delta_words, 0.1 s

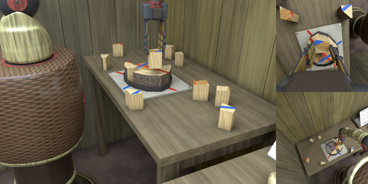R 60 310 1019, 0 100 -2, -97 0 -24, 46. Base. Camera 497, -1 44 90, 100 1 0

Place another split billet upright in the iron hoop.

R left 8 down 1 away 56 ccw 5 close 5 B500500500
